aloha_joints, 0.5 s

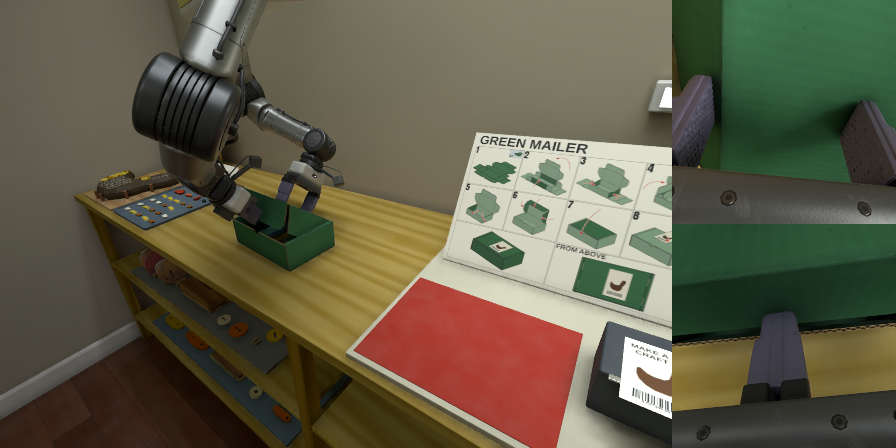R joints -41 17 -67 93 -77 -54 86, -56 -3 124, 58 18 -79, 29 -96 0, 0. L joints 6 23 -75 95 53 -79 -11, 72 34 106, -62 -18 -76, -73 -22 65, 90. Torso joints 751. Base. Camera -263 -781 478, 44 78 -45, 85 -52 -7
[0.098, 0.406, -1.310, 1.662, 0.927, -1.379, -0.188, 0.96, -0.710, 0.295, -1.161, 1.621, -1.336, -0.944, 1.493, 0.00, 0.751, 0.000, 0.000, 0.000]

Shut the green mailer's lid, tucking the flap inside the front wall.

[0.068, 0.412, -1.358, 1.726, 0.704, -1.344, -0.075, 0.96, -0.678, 0.273, -1.159, 1.516, -1.368, -0.917, 1.578, 0.00, 0.751, 0.000, 0.000, 0.000]
